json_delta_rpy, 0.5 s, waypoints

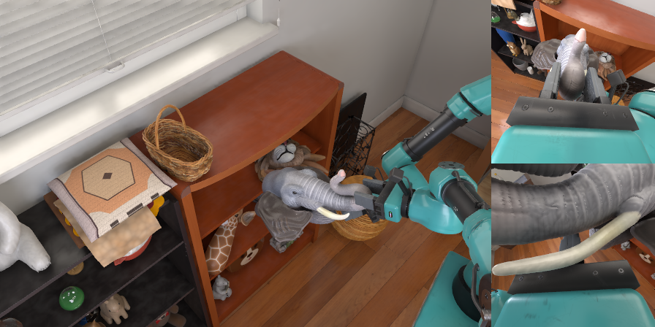R 434 13 321, 56 79 -26, 78 -61 -18, 0. L 404 20 445, 95 2 -30, 2 -100 -1, 40. Camera 237 685 1257, 42 -52 -74, -80 -60 -4

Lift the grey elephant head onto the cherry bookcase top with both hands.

{"right": {"position": {"x": 13.9, "y": -19.4, "z": 116.9}, "rotation": {"roll": 0.8, "pitch": -0.6, "yaw": -1.2}, "grip": 0.01}, "left": {"position": {"x": 9.8, "y": -18.1, "z": 109.1}, "rotation": {"roll": -0.3, "pitch": 0.2, "yaw": -1.6}, "grip": 0.31}}
